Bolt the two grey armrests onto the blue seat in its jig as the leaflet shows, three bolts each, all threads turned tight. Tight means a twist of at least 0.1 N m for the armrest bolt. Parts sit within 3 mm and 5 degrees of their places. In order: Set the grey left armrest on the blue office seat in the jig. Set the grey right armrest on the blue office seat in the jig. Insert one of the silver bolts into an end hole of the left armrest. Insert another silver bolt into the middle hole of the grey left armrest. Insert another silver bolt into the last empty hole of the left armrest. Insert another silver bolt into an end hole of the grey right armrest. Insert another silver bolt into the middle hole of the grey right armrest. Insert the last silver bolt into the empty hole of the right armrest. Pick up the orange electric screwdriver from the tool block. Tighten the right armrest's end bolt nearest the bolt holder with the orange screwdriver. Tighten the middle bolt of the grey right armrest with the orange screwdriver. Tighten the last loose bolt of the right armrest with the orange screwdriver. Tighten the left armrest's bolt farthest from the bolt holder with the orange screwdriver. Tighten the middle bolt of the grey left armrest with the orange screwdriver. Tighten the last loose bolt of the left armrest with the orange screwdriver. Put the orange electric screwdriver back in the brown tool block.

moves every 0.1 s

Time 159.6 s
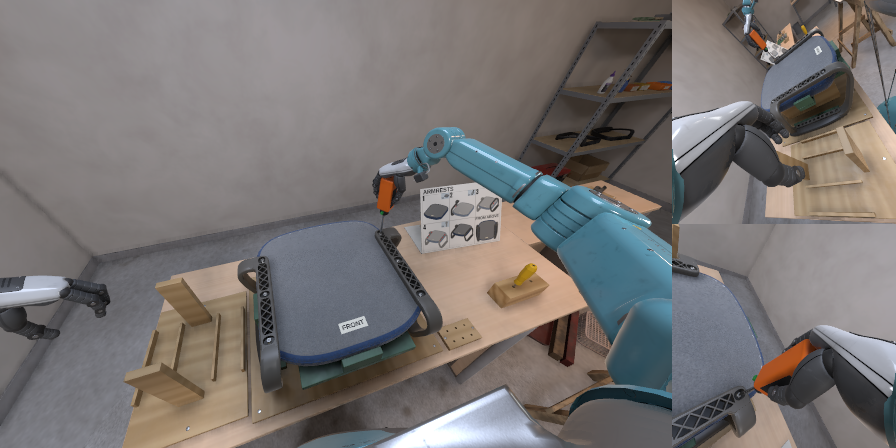C542 R538600391499600503426497567036t512522624i521572625m504574625e593559314 L381604296500600500424500434050t515486624i521421625m504421625e367551213 E483541

hold
hold
hold
hold
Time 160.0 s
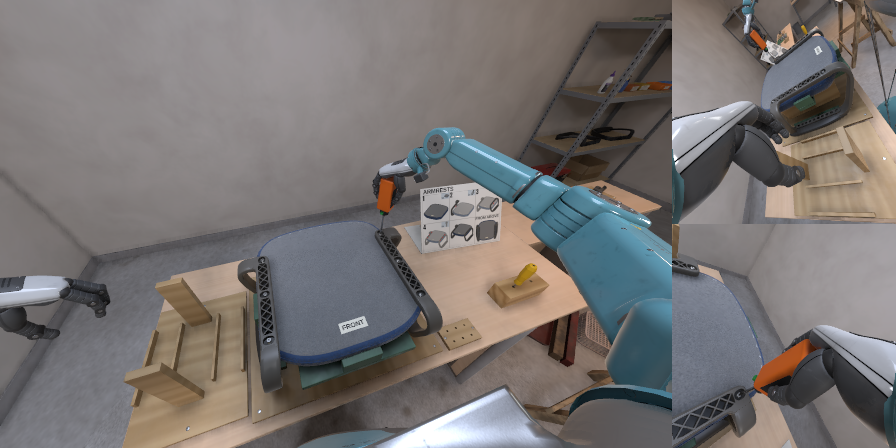C542 R538601391499600503426497567036t512522624i521572625m504574625e593559314 L381604296500600500424500434050t515486624i521421625m504421625e367551213 E483541

hold
hold
hold
hold
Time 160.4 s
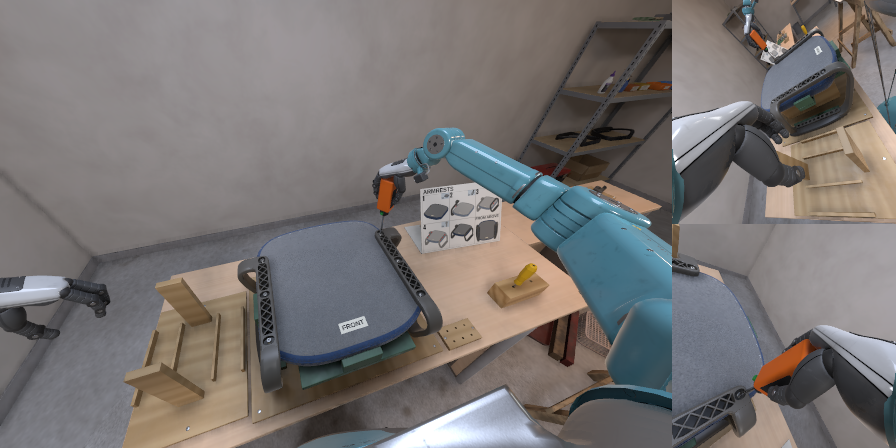C542 R538601391499600503426497567036t512522624i521572625m504574625e593559314 L381604296500600500424500434050t515486624i521421625m504421625e367551213 E483541

hold
hold
hold
hold
